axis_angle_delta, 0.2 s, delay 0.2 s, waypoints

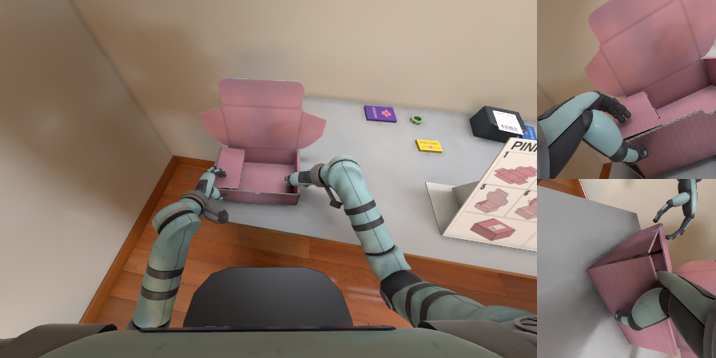R 450 -98 24, 41 -4 -91, 10 99 0, 5, tips 11 32 103, 17 49 104, 3 50 104. L 408 131 87, 39 -31 -87, -92 -14 -36, 49, tips 12 -8 104, 18 -69 105, 3 -71 105. Base. Head 0 52. Camera 120 -1 583, 53 0 -85, -1 -100 0

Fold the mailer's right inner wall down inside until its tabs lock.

right position: 0.2 -0.2 0.7; rotation: -0.21 -0.67 0.71 1.1; gripper: 0.9; thumb: 0.0 -0.2 0.0; index: 0.0 0.1 0.0; middle: 0.0 0.3 0.0
left position: 0.3 0.1 -1.0; rotation: -0.02 0.99 0.16 1.8; gripper: 3.4; thumb: 0.0 0.0 0.0; index: 0.0 0.0 -0.1; middle: -0.2 1.3 0.0
base: 0.0 0.0 0.0
